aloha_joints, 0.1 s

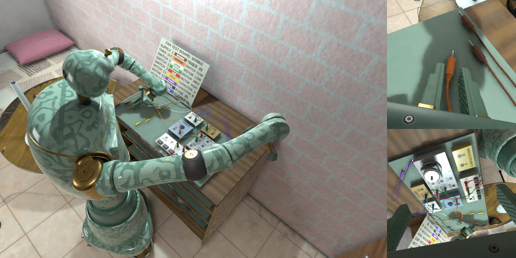R joints 113 17 -108 35 -90 124 39, 594 -182 1178, -18 34 -92, -89 -46 0, 110. L joints 55 70 -87 95 133 -130 64, 220 457 858, -74 14 -66, 18 98 1, 20. Torso joints 369. Base. Camera 207 -653 1948, 22 60 -77, 96 -26 7
[0.959, 1.218, -1.523, 1.660, 2.323, -2.264, 1.126, 0.18, 1.966, 0.301, -1.893, 0.615, -1.579, 2.169, 0.678, 1.00, 0.369, 0.000, 0.000, 0.000]

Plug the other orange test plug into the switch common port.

[0.907, 1.228, -1.519, 1.664, 2.268, -2.204, 1.083, 0.18, 1.965, 0.300, -1.893, 0.614, -1.579, 2.170, 0.677, 1.00, 0.369, 0.000, 0.000, 0.000]
